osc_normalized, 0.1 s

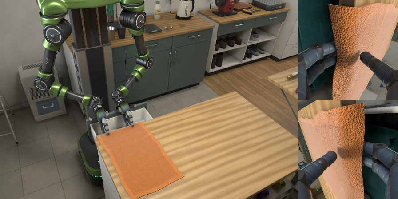R 386 -99 801, 82 -1 -57, -57 0 -82, 36, tips 0 -27 145, 12 26 146, -12 26 146. L 388 61 801, 82 -1 -57, 57 0 82, 36, tips 0 27 145, 12 -26 146, -12 -26 146. Base. Camera 1425 -376 1901, -69 37 -62, 46 89 2

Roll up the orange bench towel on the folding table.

[0.003, 0.000, 0.007, 0.000, 0.000, 0.000, 0.49, 0.000, 0.018, -0.001, 0.000, -0.016, -0.006, 0.000, -0.016, 0.000, -0.004, -0.002, 0.007, 0.000, 0.000, 0.000, 0.51, 0.000, -0.024, -0.007, 0.000, 0.018, -0.005, 0.000, 0.018, -0.005, 0.000, 0.000, 0.000]
